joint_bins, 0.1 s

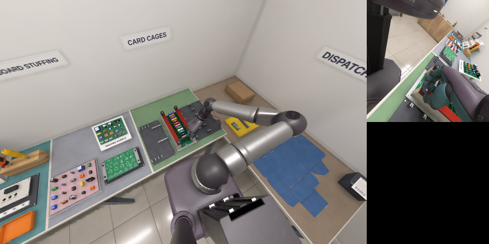R joints 82 80 72 116 -48 66 -92, 337 -69 99, 0 0 -100, -30 95 0, 18, tips 9 29 123, 25 62 125, 5 63 125, -10 42 56, -22 42 51. Torso joints 807. Base. Camera 7 127 824, 52 -19 -84, -34 -94 0

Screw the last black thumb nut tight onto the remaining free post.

134 126 127 133 128 116 140 8 128 128 128 128 128 128 128 128 128 128 128 128 128 128 128 128 128 128 128
